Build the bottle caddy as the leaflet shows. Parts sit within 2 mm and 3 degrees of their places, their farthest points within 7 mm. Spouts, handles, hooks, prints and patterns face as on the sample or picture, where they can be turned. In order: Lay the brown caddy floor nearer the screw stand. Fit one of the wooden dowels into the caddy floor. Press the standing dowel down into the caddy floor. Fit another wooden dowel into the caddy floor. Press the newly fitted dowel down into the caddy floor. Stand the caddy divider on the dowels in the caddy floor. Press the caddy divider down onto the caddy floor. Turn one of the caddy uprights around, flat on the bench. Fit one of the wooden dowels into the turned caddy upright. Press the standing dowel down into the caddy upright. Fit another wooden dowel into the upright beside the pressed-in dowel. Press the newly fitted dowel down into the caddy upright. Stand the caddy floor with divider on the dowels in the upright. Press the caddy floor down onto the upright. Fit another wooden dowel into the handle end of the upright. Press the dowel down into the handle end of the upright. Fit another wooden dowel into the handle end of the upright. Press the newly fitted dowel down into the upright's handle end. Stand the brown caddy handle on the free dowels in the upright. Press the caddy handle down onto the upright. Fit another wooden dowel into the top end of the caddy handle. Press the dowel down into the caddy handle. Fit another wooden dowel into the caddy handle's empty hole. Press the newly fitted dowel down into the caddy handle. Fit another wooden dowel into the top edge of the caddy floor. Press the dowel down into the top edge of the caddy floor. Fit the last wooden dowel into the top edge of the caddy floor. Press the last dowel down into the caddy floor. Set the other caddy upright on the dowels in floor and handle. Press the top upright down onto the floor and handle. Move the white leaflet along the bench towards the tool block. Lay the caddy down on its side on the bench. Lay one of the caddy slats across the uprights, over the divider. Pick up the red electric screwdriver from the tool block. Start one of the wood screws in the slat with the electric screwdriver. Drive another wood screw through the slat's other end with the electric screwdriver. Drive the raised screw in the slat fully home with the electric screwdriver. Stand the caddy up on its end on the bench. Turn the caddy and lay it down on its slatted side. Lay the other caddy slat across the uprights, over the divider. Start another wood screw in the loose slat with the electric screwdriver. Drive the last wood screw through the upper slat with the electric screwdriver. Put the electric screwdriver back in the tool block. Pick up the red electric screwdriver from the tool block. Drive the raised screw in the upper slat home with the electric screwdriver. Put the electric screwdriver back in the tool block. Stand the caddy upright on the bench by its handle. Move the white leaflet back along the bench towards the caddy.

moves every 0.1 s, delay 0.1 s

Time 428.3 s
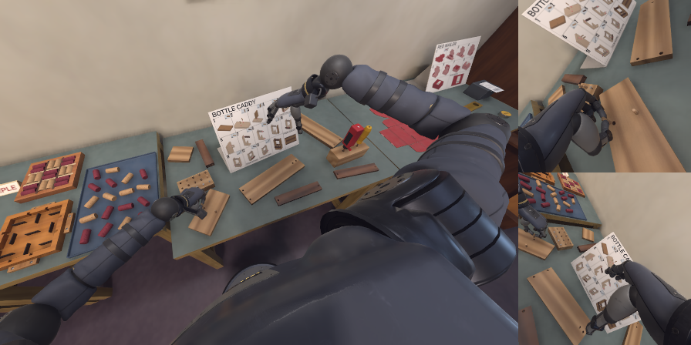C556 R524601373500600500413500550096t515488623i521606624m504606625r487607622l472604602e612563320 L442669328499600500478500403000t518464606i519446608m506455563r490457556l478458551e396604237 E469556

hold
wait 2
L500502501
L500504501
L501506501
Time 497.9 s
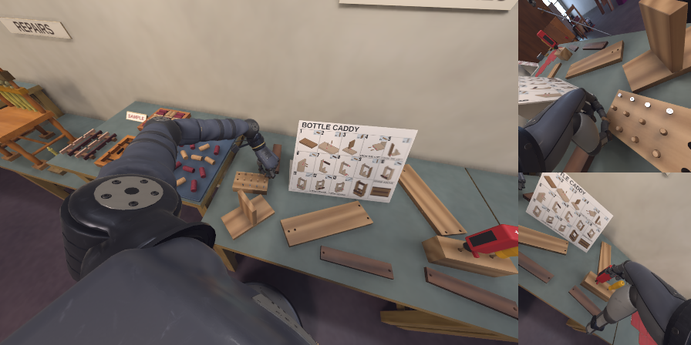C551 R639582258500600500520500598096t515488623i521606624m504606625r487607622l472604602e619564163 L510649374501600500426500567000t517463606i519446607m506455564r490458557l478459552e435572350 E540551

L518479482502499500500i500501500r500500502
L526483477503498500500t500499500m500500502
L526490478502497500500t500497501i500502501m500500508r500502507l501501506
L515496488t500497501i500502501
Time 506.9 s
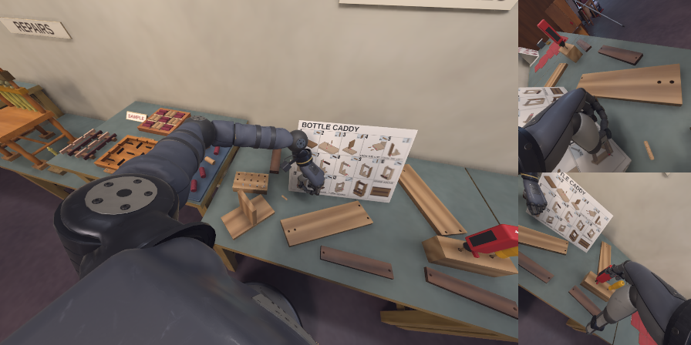C551 R639582258500600500520500598096t515488623i521606624m504606625r487607622l472604602e619564163 L549644348493600501418494557000t517461606i519449607m507456567r490458560l478459555e459576354 E540551

L493501501501492500500t500508501i498489501r500501505l500500502
L490501501502488501500t500509501i498489501m500500502r500501505l500500502
L488502501502485501500m500500502r500500502l500500502
L488502502501483500500t500502500i500497500m500500502r500500501
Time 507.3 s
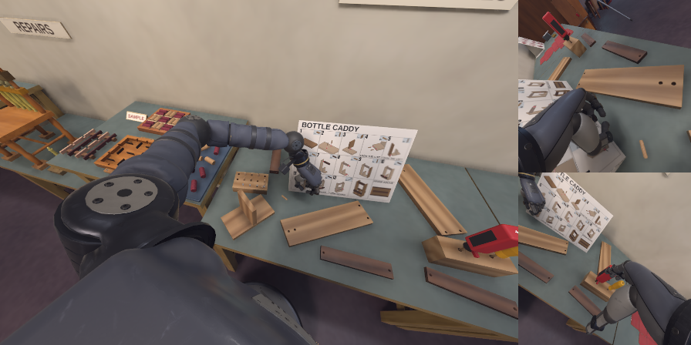C551 R639582258500600500520500598096t515488623i521606624m504606625r487607622l472604602e619564163 L546644349492600501411492545006t517469607i518438608m506456570r490460565l478460557e453575353 E540551

L489502502501481499500m500500502l500500501
L490501502501481499500m500500502
L491501501501481500500m500500502
L492501501501481500500m500500502l500501501
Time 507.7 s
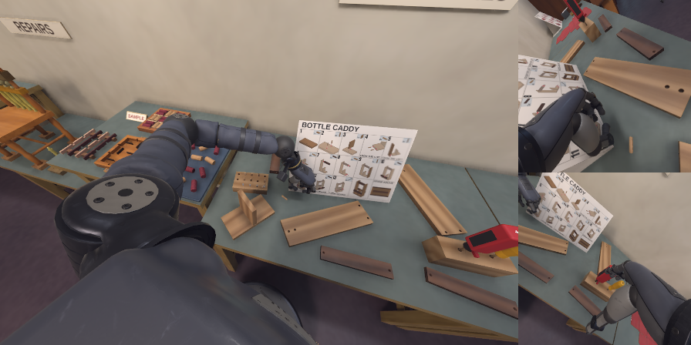C551 R639582258500600500520500598096t515488623i521606624m504606625r487607622l472604602e619564163 L541645350492600501402492519008t517469607i518436608m506456572r490460566l478460559e445574352 E540551

L492501500501482499500m500500502
L492501500500482498500l501501501e488499497
L492501500500481499500
L492501500500481499500
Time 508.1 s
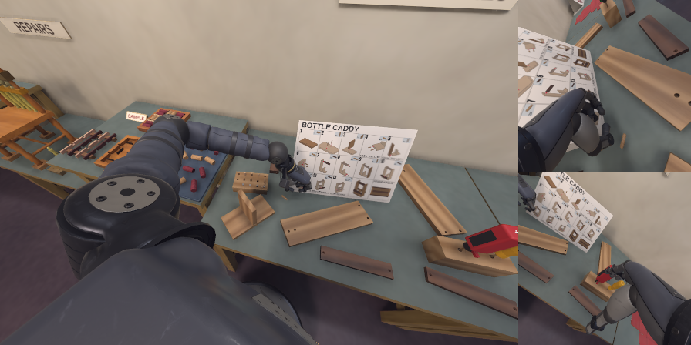C551 R639582258500600500520500598096t515488623i521606624m504606625r487607622l472604602e619564163 L538646350494600499401494492008t517469607i518436608m506456574r490460566l479461560e440574351 E540551

L492502500501481499500
L491502500501481498500
L491502500501481498500
L490504500501482498500
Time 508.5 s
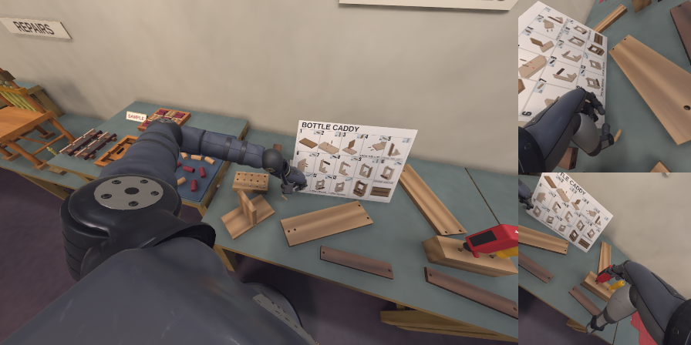C551 R639582258500600500520500598096t515488623i521606624m504606625r487607622l472604602e619564163 L534647350496600499407496464008t517469607i518436608m506456574r490460566l479461560e435577349 E540551

L490507502501482498500
L489511504500482498500
L490515505500483499500
L491517505501486499500
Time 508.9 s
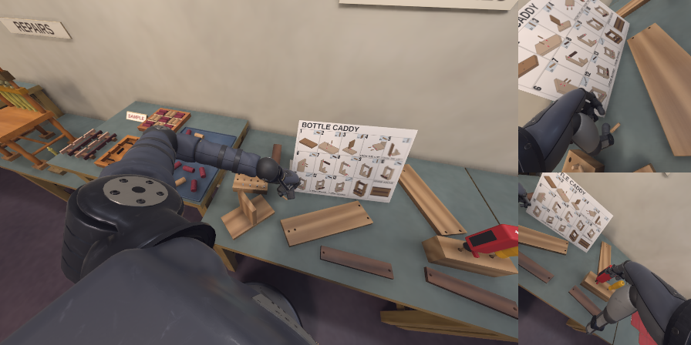C551 R639582258500600500520500598096t515488623i521606624m504606625r487607622l472604602e619564163 L530650351499600499419499441008t517469607i518436608m506456574r490460566l479461560e433581346 E540551

L494515504501490499500
L496511502501494500500
L498505501500497500500
hold
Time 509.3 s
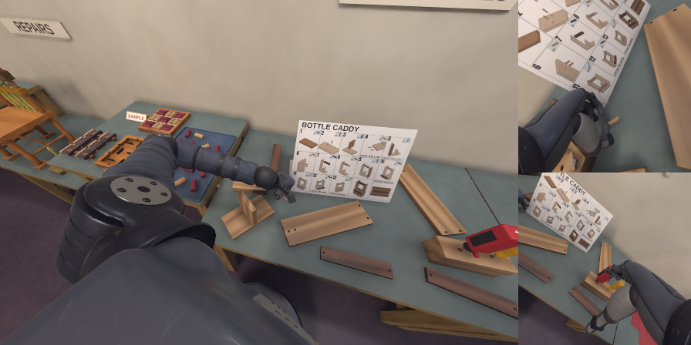C551 R639582258500600500520500598096t515488623i521606624m504606625r487607622l472604602e619564163 L528656352500600500428500431008t517469607i518436608m506456574r490460566l479461560e432584344 E540551

hold
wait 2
L500503500
L500505500
L500508501e503501501
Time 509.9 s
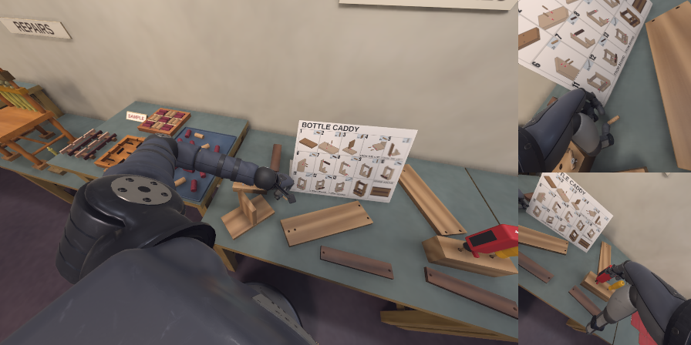C551 R639582258500600500520500598096t515488623i521606624m504606625r487607622l472604602e619564163 L528657353500600500428500431008t517469607i518436608m506456574r490460566l479461560e432585344 E540551

L501510501
L501510500
L500509500
L499506500
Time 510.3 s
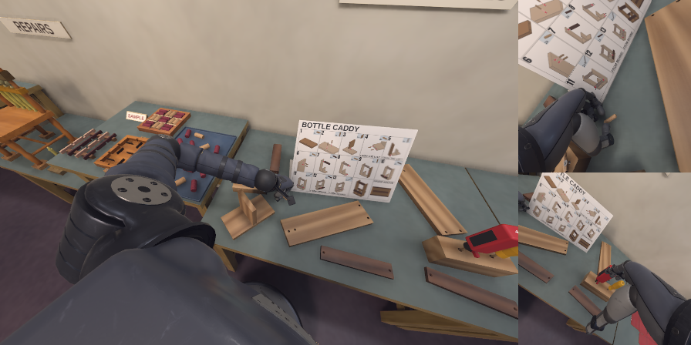C551 R639581258500600500520500598096t515488623i521606624m504606625r487607622l472604602e619564163 L528660353500600500428500431008t517469607i518436608m506456574r490460566l479461560e434586344 E540551

L499504500
L500502500
hold
Lt500496500i500504500
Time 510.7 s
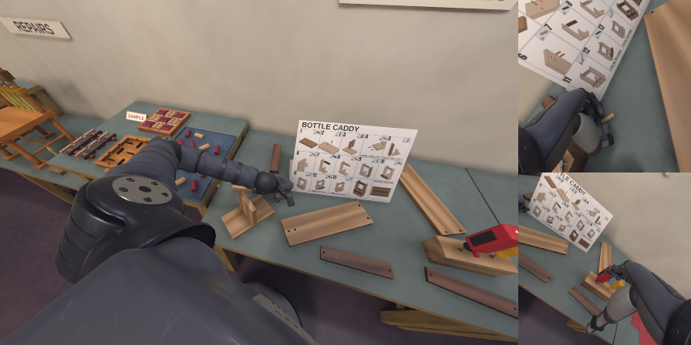C551 R639581258500600500520500598096t515488623i521606624m504606625r487607622l472604602e619564163 L528662353500600500428500431008t517469606i518436607m506456574r490460566l479461560e434586344 E540551

Lt500495500
Li500505500
Li500504501
Li500504501
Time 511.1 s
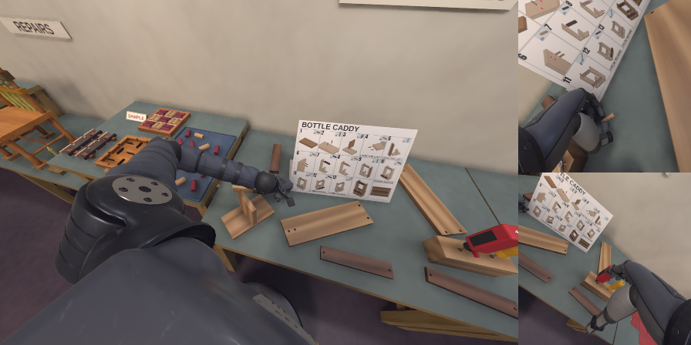C551 R639581258500600500520500598096t515488623i521606624m504606625r487607622l472604602e619564163 L528662353501600500428500431001t517465606i518441607m506456574r490460566l479461560e434586344 E540551

Lt500499500i500504500
L499502500500500501500t500498500i500505500
Lt500497500i500505500
Lt500501500i500501500
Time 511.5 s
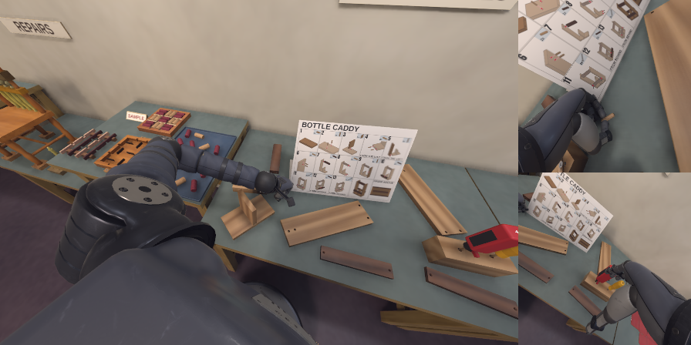C551 R639581258500600500520500598096t515488623i521606624m504606625r487607622l472604602e619564163 L528661353500600500428500431000t517464607i519445608m506456574r490460566l479461560e434586344 E540551

Lt501499498i501501499m500500499r500500499l500500499
Lt501497497i501502498m500500497r500500497l500500497
Lt501496498i501503499
Li500503499m500500497r500500497l501500497
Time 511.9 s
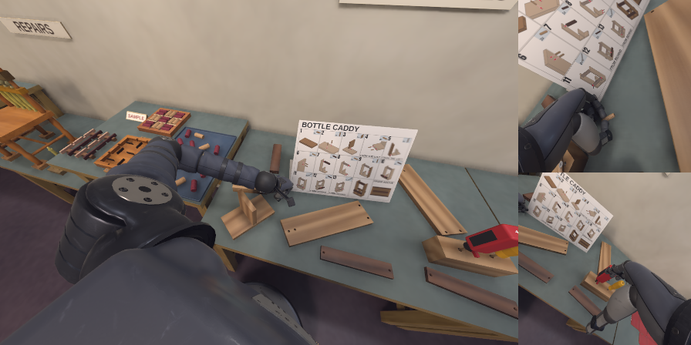C551 R639581258500600500520500598096t515488623i521606624m504606625r487607622l472604602e619564163 L528662353500600500428500431000t518463605i519445607m506456572r490460563l479461557e434586344 E540551

Lt500497499m500500497r500500497l501499498
Lm500500497l501499498
Lm500500497r500500497l500500498
L499501500m500500497l500500498
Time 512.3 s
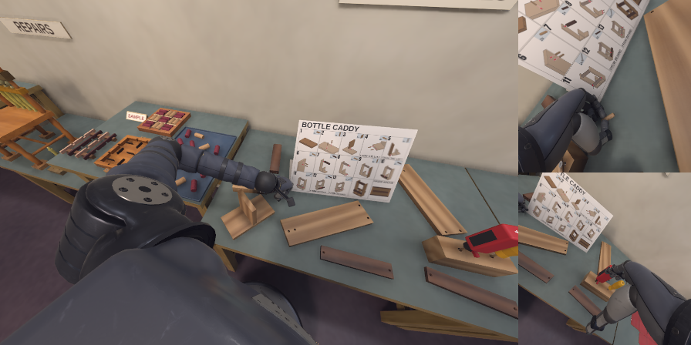C551 R639581258500600500520500598096t515488623i521606624m504606625r487607622l472604602e619564163 L528662353500600500428500431000t518463606i519445607m506456568r491460560l479460555e434586344 E540551

L499500500
L499499500m500500497r499499498l500499499
L500497500
L500494500
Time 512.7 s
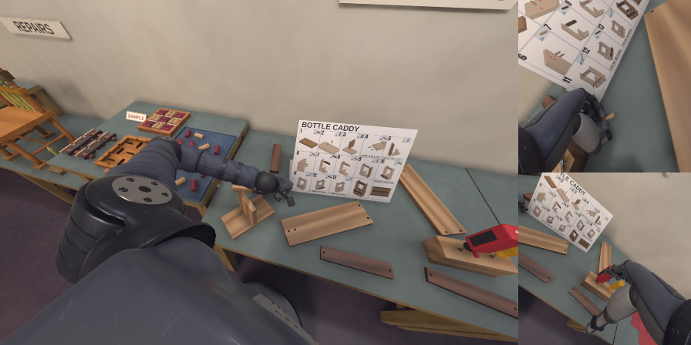C551 R639581258500600500520500598096t515488623i521606624m504606625r487607622l472604602e619564163 L528661353500600500428500431000t518463606i519445608m507456565r490459558l479460553e434586344 E540551

L500492500
L500491500i500504498m500499500r500498499l500499499
L500492500
L500493500
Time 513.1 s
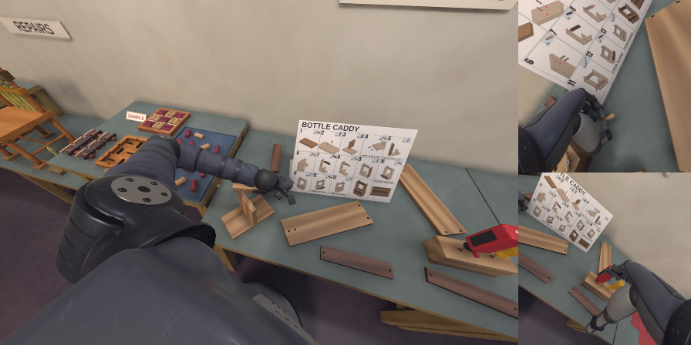C551 R639581258500600500520500598096t515488623i521606624m504606625r487607622l472604602e619564163 L528658353500600500428500431000t518463606i519445608m507455564r490458557l478459552e433585345 E540551

L500494500
L500495500
hold
L500499500
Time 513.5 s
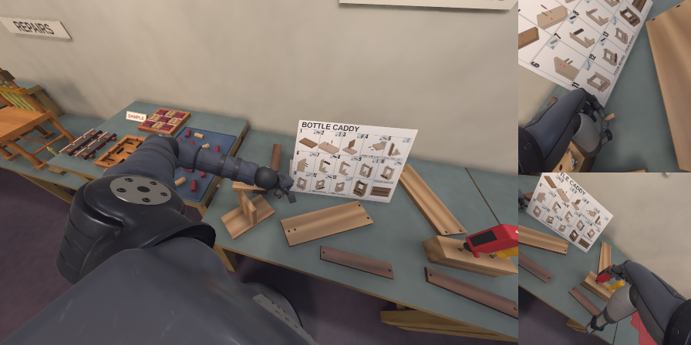C551 R639581258500600500520500598096t515488623i521606624m504606625r487607622l472604602e619564163 L528656353500600500428500431000t518463606i519445608m507455564r490458557l478458552e433584345 E540551

hold
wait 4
R500499500e501503502 L500499500e500500501
Re502509504 Le499503502
Re503514506 Le498506502
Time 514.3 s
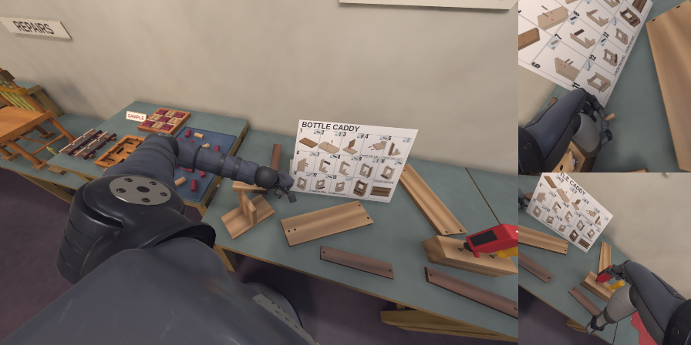C551 R639580258500600500520500598096t515488623i521606624m504606625r487607622l472604602e620565164 L528654353500600500428500431000t518463606i519445608m507455564r490458557l478458552e433583345 E540551

Re504517508 Le497508502
Re505518510 Le497510502
Re506520511 Le497511503
Re506520512 Le498511503
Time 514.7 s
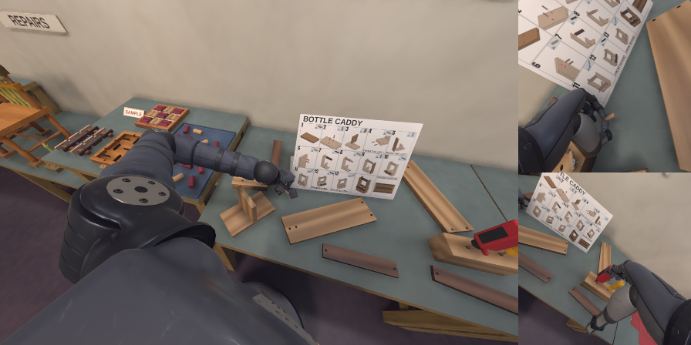C551 R639573258500600500520500598096t515488623i521606624m504606625r487607622l472604602e622565167 L528647353500600500428500431000t518463606i519445608m507455564r490458557l478458552e432580346 E540551

Re506520513 Le498511502
Re506518512 Le498511502
Re505515511 L500500500e498510502
R500500500e504512509 Le499509501
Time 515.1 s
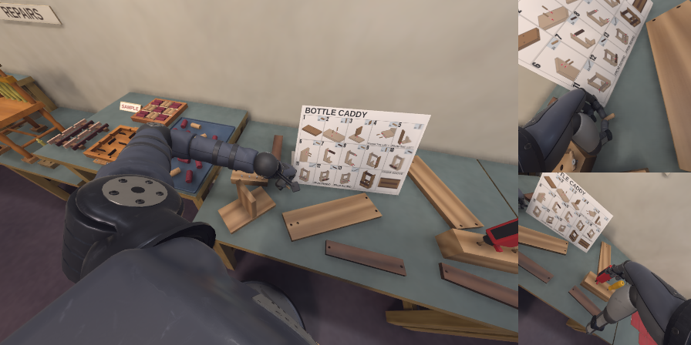C551 R639564258500600500520500598096t515488623i521606624m504606625r487607622l472604602e624564172 L528639353500600500428500431000t518463606i519445608m507455564r490458557l478458552e431576347 E540551

R500500500e503509506 Le499506501
Re502505505 L500501500
hold
L500500500
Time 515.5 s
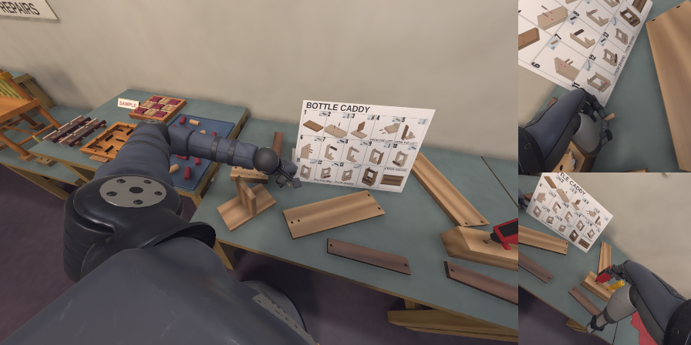C551 R639561258500600500520500598096t515488623i521606624m504606625r487607622l472604602e625564174 L528636353500600500428500431000t518463606i519445608m507455564r490458557l478458552e430575347 E540551

hold
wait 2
Ri499500500m500490500r500497501
Ri497500500m500466493r500476499l501488505
Ri495500500m501445471r501442481l505457504
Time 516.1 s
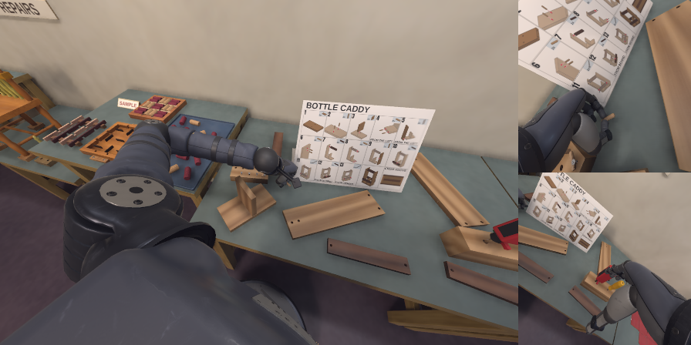C551 R639562258500600500520500598096t515488623i521606624m504600625r487605622l472604602e625564174 L528636353500600500428500431000t518463606i519445608m507455564r490458557l478458552e431575347 E540551

Ri495500500m502451457r502440455l507437480 Lt500498500i501504497
Rm502473461r502462451l505450456
Rm501492480l503478458
Rm501497492r501499488
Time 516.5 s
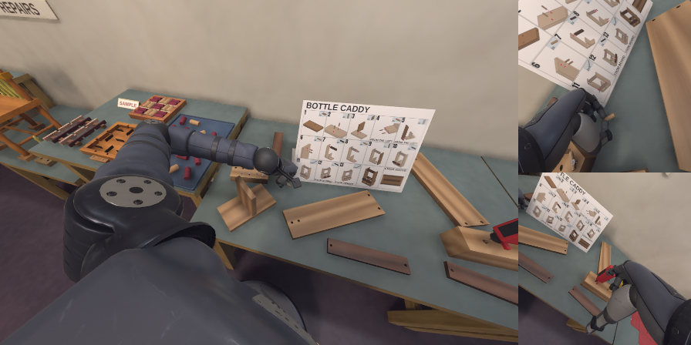C551 R639562258500600500520500598072t515488623i515605624m506544581r489540576l478538575e625564174 L528636353500600500428500431000t518464606i519446607m507455564r490458557l478458552e431575347 E540551

Rm500500495
Rr501500498l501500498
Rr500500498l500500498
Rr500500498l500500498
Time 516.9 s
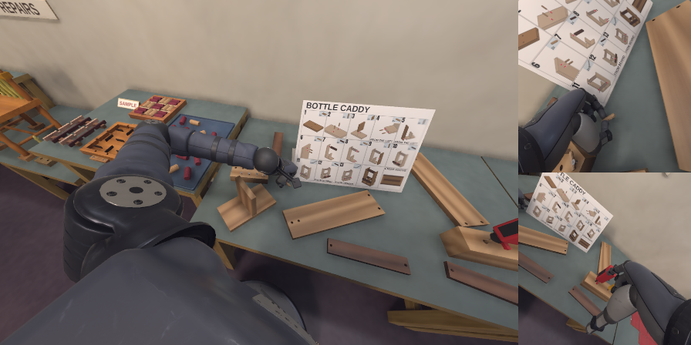C551 R639562258500600500520500598072t515488623i515605624m506544575r490540568l479538562e625564174 L528636353500600500428500431000t517464606i519446607m507455564r490458557l478458552e431575347 E540551

Rr500500498
Rr500500498l500500499
hold
Rr500501499l500501499
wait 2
R499500502500501501500t500505502i500489502 L503497499501500499500
R497501505501503503500t500512501i500483498 L507492497501500497500
R495501510502506506500i500484496 L515485494502500494500
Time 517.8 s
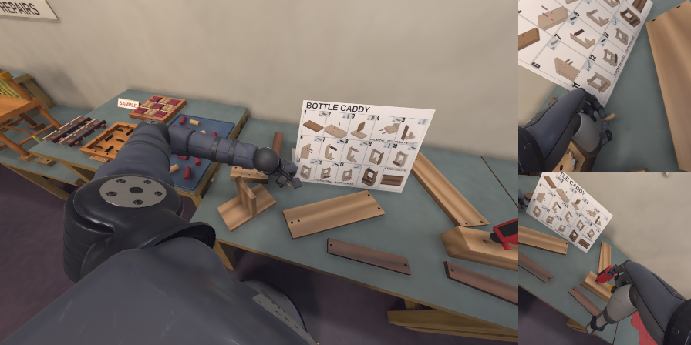C551 R638562258499600500521500598066t515490624i515599625m506544575r490540566l479539560e625564175 L529635353501600501428501431000t517464606i519446607m507455564r490458557l478458552e431575348 E540551

R493501514502508508500t500511499i500487488 L522478492503500492500
R490501518503510511500t500510494i501488485 L528472490504500490500
R489502520504512512500t500512487i501489488 L532468489505500489500
R489503521504512513500t500511484i501490494 L534466488505500488500
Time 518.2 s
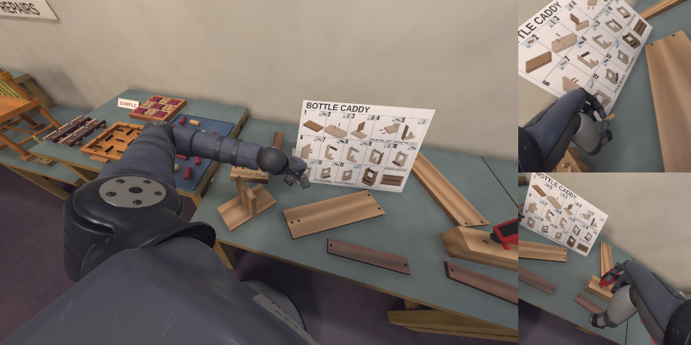C551 R634562265485599505533500594040t515506621i516578611m506544575r490540566l479539560e626567180 L539625349513599505429513431000t517464606i519446607m507455564r490458557l478458552e437578349 E540551

R489502521504512513500t501511488i501491499 L534466488505500488500
R488502521503512513500t501512494i501489500 L534467488504500488500e528507504
R488502521503512513500t501511498i500495500 L535467487504500487500e530505504
R489502521503512513500t501510499i501495500 L534466488505499487500e532505503
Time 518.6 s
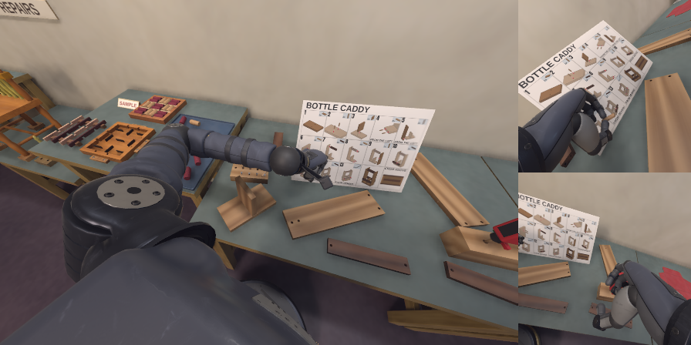C551 R629563274469594514550504587019t516521607i517566608m506544575r490540566l479539560e627570186 L555610344531594512433530432000t517464606i519446607m507455564r490458557l478458552e449581351 E540551

R489503520503512513500t501507500 L534467488505499488500e533506502
R488503520503512513500t501506500 L534467488505500488500e534506500
R488503520503512513500t500499499i501495498m500500499r500500499l500500499 L534467488505500488500e534505499
R488503520503512514500t500498500i500499500m500499500r499500500 L534467488505500487500e535504497
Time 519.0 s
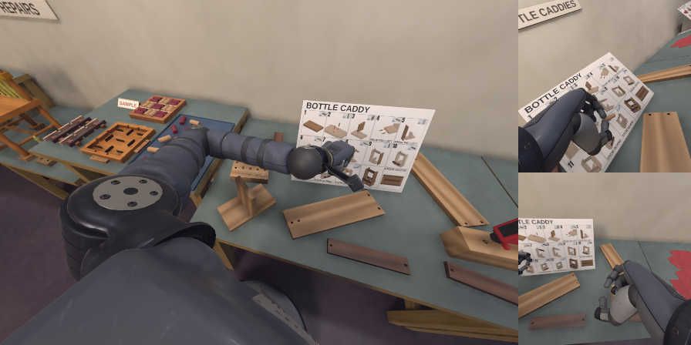C551 R623564284454586525563511577008t518531607i518563608m506544574r490540566l479539560e627573192 L570596339547586519440547435000t517464606i519446607m507455564r490458557l478458552e464583351 E540551

R488503520503512514500t500500499i500497499m500500499 L534467488505500487500e535503496
R488503520503512513500t501508497i501493497m500500498r500500498l500500498 L534468488505500488500e536501495
R488502521503512513500t500501500i500500499m500501500r501500500l501500500 L534468488505500488500e535500494
R488502521503512513500t500500501i499504501m500500501 L530471489504500489500e531500493
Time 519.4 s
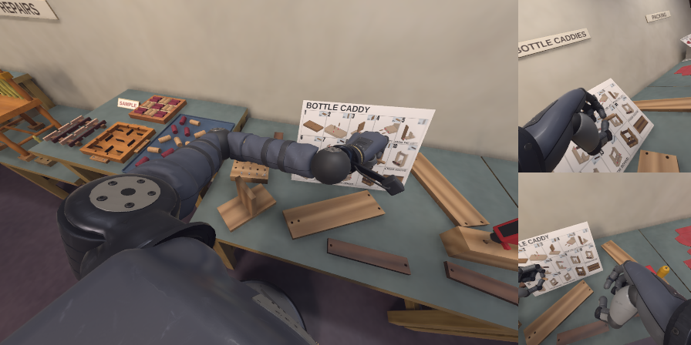C551 R618565293444574537572522565003t518533605i519557606m506543573r490540565l478539558e626577197 L585581335561575525450561439000t517464606i519446607m507455564r490458557l478458552e479583349 E540551

R487503520503512514500r500500501 L525476491503500490500e526499493
R486503520503512514500l500500501 L517483494503500493500
R487502520503512513500 L510490496502500496500
R487502520503512513500 L504495499
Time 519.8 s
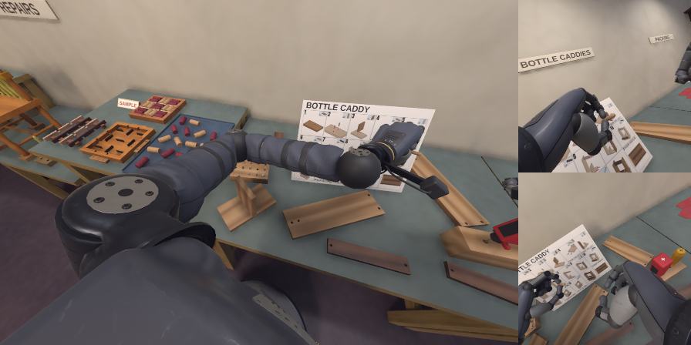C551 R612565302438560551577535553007t518531607i518563607m506544574r490540566l479539559e625581203 L595572331570566528458570442000t517464606i519446607m507455564r490458557l478458552e488583347 E540551

R487502521503512513500 L501498500
R487502521503512514500 L500500500500500499500
R487503520503512514500
R487503519502512513500
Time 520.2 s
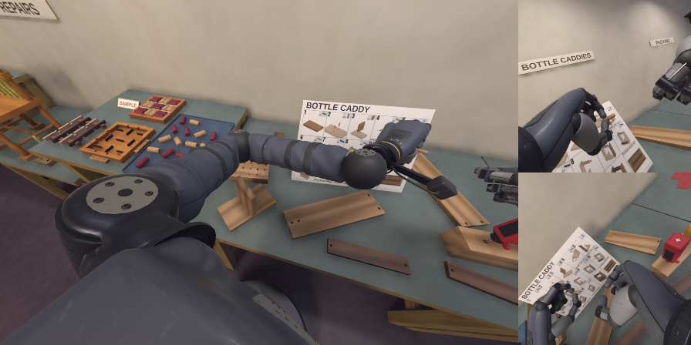C551 R607566312438545564577549541007t518531607i518563608m506544574r490540566l479539560e622586210 L596571331571564528459570442000t517464606i519446607m507455564r490458557l478458552e488583347 E540551

R487503519502512513500 Lt500496498i500503498
R488503517503511512500
R489504514502509510500
R492503510501506507500
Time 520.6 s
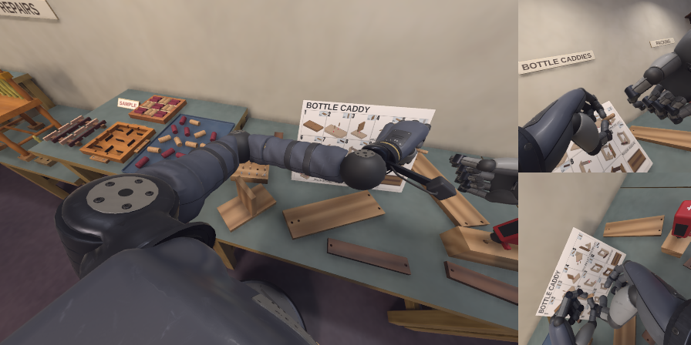C551 R602567320442531575573561531007t518531607i518563608m506544574r490540566l479539560e619591217 L596571331571564528459570442000t517463606i519445607m507455565r490458557l478458552e488583347 E540551

R496502506501504504500
R498501502
hold
R500500500
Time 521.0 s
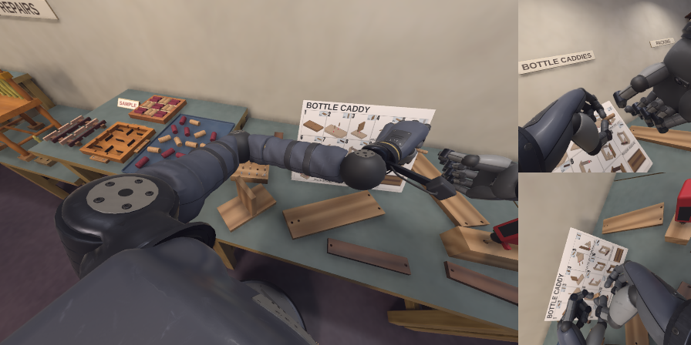C551 R600567322444527579571565528007t518531607i518563608m506544574r490540566l479539560e618592218 L596571331571564528459570442000t517463606i519445607m507455565r490458557l478458552e488583347 E540551

hold
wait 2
R499501501
R498502504
R497504507499500500500
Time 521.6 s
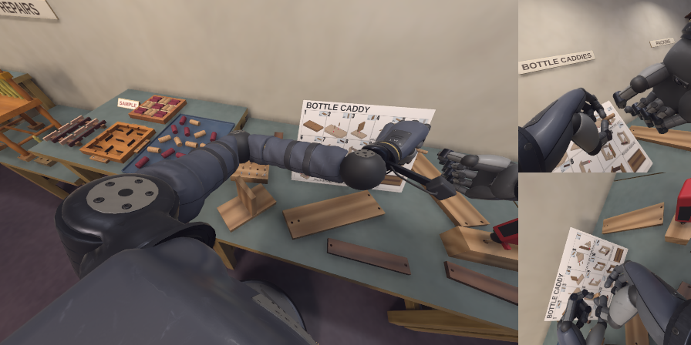C551 R600568323444527579571565528007t518531607i518563608m506544574r490540566l479539560e618592219 L596571331571564528459570442000t517463606i519445607m507455565r490458557l478458552e488583347 E540551

R496504508499499499500
R495504508
R495503507
R495502506
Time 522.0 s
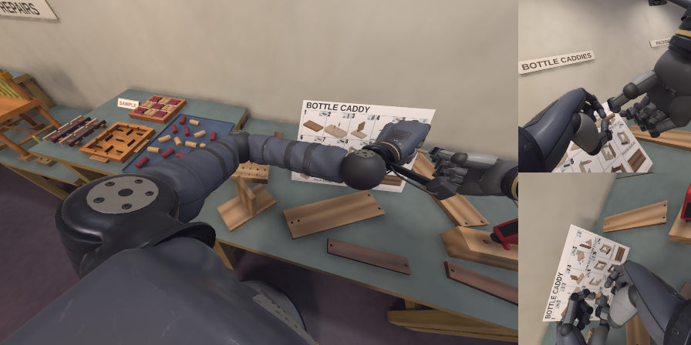C551 R598569326444529578571564528007t518531607i518563608m506544574r490540566l479539560e617593222 L596571331571564528459570442000t517463606i519445607m507455565r490458557l478458552e488583347 E540551

R495502506
R496502505
R497501504
hold
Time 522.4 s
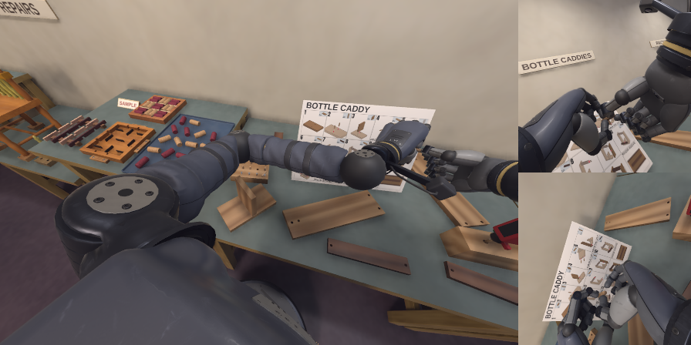C551 R596570328444529578571564528007t518531607i518563608m506544574r490540566l479539560e616593224 L596571331571564528459570442000t517463606i519445607m507455565r490458557l478458552e488583347 E540551

hold
Rt500504500i501496500
Rt500505500
Ri501495500
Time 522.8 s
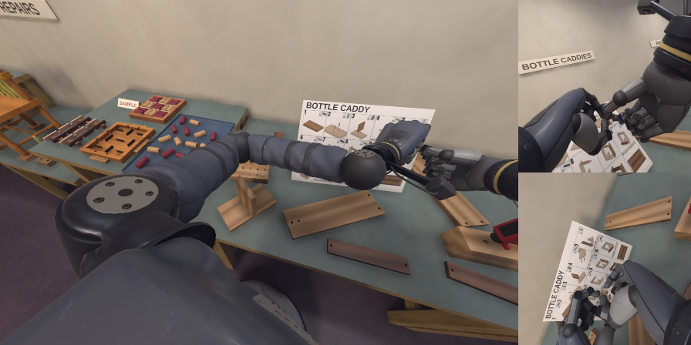C551 R596570328444529578571564528003t518534607i519560608m506543574r490540566l479539560e616593224 L596571331571564528459570442000t517463606i519445607m507455565r490458557l478458552e488583347 E540551

Ri500495500
Ri500495500
Ri500495500
Rt500499499i500499499
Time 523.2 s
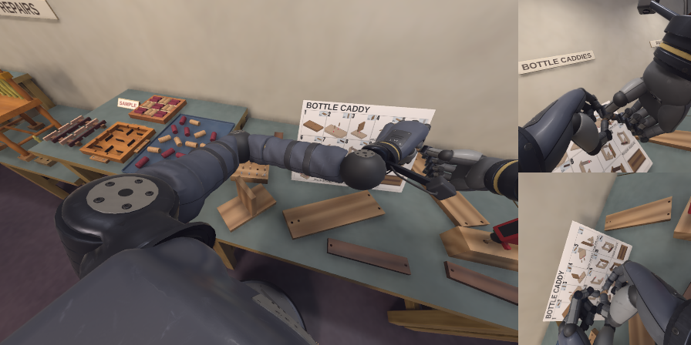C551 R596570328444529578571564528000t518535607i519555608m506543574r490540566l479539560e616593224 L596571331571564528459570442000t517463606i519445607m507455565r490458557l478458552e488583347 E540551

Rt500502498i500498498m500500498r500500498l500500498
Rt501504497i501497497m500500497r500500497
Rm500500497l501500497
Rt501504498i501496499m500500497r500500497
Rt500504499m500500497r500500497l501501497
Rm500500497r500500497
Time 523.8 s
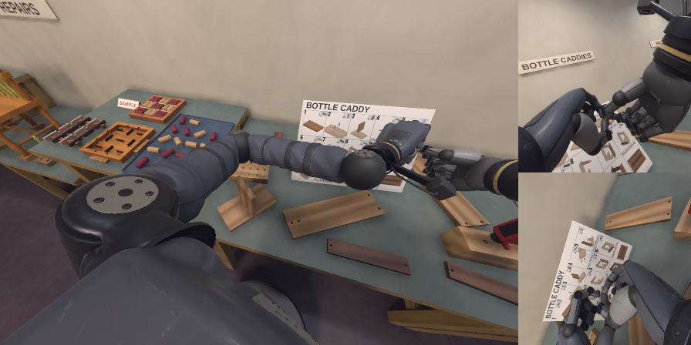C551 R596570329444529578571564528000t518536606i519554607m506544570r490540562l479539556e616593224 L596571331571564528459570442000t517463606i519445607m507455565r490458557l478458552e488583347 E540551

Rt500505498m500500497r500500497l500500498 Lt501498500i501503499
Ri500496498m500500497r500500497l500500498 Lt500499500i500501500
Lt500501500i500499500
Rm500500497r500501498l500501498 Lt500502500i500498500
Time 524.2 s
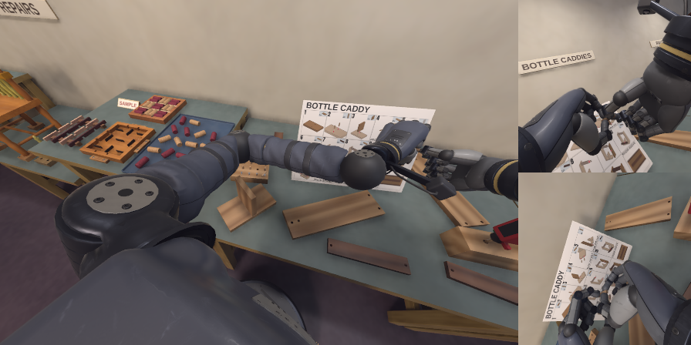C551 R596570328444529578571564528000t518536606i519554608m506544566r491540559l479540553e616593224 L596571331571564528459570442000t517463606i519445608m507455565r490458557l478458552e488583347 E540551

Lt500504500i500496500
Lt500505500i499495500
Rm500501499r499501499l500501499 Lt500503500i499495500m500500501r500501501l500501501
Lm500501505r500500502l500502504
